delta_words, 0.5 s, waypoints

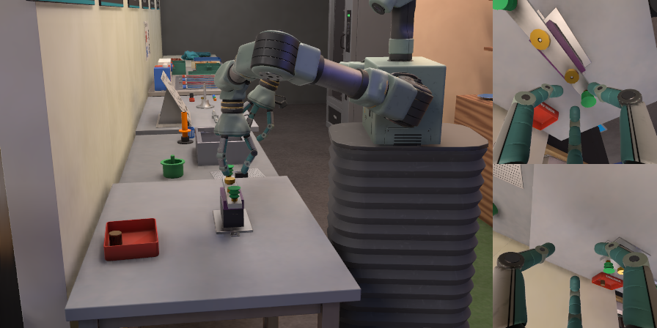R 2 369 1735, -41 91 -3, 8 0 -100, 70, tips 0 -43 146, 37 21 147, -37 21 147. L -43 407 1431, -2 99 -10, 100 2 1, 42, tips 0 31 146, 22 -17 146, -25 -14 147. Base. Camera 579, 0 27 96, 100 1 0

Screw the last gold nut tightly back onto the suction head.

R near 1 close 1t500500501i501501500m500500500 L right 6 up 31 near 105 tipaway 4 ccw 13 tipleft 16 open 27t500512500i514495500m488493500 B500500500
